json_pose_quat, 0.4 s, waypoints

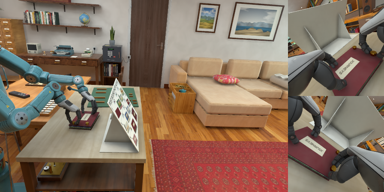R 444 -100 843, 0 0 -100, 75 -66 0, 23, tips 16 27 124, 24 64 125, 7 66 125. L 552 -7 842, -21 -27 -94, -67 74 -7, 54, tips 18 -14 124, 21 -83 125, 5 -82 125. Base. Camera 293 -1109 1388, 49 79 -36, 86 -51 6
{"right": {"position": [0.444, -0.100, 0.843], "rotation": [0.001, -0.911, -0.413, 0.001], "gripper": 0.023, "thumb": [0.016, 0.027, 0.124], "index": [0.024, 0.064, 0.125], "middle": [0.007, 0.066, 0.125]}, "left": {"position": [0.552, -0.007, 0.842], "rotation": [0.148, 0.347, -0.922, 0.091], "gripper": 0.054, "thumb": [0.018, -0.014, 0.124], "index": [0.021, -0.083, 0.125], "middle": [0.005, -0.082, 0.125]}, "base": [0.000, 0.000, 0.000]}

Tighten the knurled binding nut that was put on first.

{"right": {"position": [0.445, -0.100, 0.844], "rotation": [0.001, -0.901, -0.433, 0.001], "gripper": 0.026, "thumb": [0.015, 0.026, 0.124], "index": [0.024, 0.067, 0.125], "middle": [0.007, 0.067, 0.125]}, "left": {"position": [0.550, -0.005, 0.835], "rotation": [0.150, 0.346, -0.922, 0.088], "gripper": 0.059, "thumb": [0.015, -0.010, 0.124], "index": [0.021, -0.084, 0.125], "middle": [0.004, -0.083, 0.125]}}
